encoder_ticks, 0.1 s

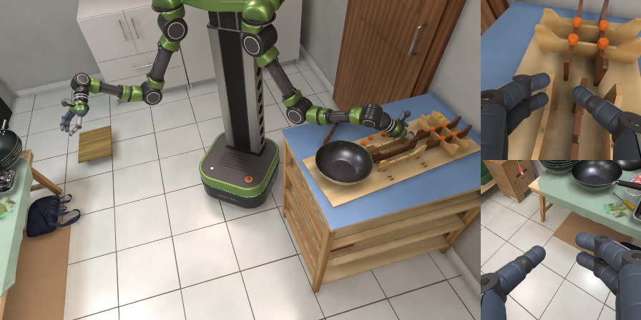R joints 42 26 102 60 -94 65, 645 -524 173, 79 -20 -57, -25 -97 0, 32, tips 0 -25 146, 12 24 147, -12 24 147. L joints 77 29 88 -22 -60 132, 94 906 121, -68 46 -57, 61 79 -8, 24, tips 0 21 145, 12 -20 147, -12 -20 146. Torso joints 477. Base. Camera 1304 740 1206, -57 -32 -76, -40 91 -8
2522,2347,3206,2726,982,2790,32,0,-25,146,12,24,147,-12,24,147,2924,2382,3048,1802,1364,3555,24,0,21,145,12,-20,147,-12,-20,146,477,0,0,2048

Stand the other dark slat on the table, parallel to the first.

2522,2347,3206,2726,982,2790,32,0,-25,146,12,24,147,-12,24,147,2933,2434,2958,1813,1410,3553,24,0,22,145,12,-20,147,-12,-21,147,477,0,0,2048
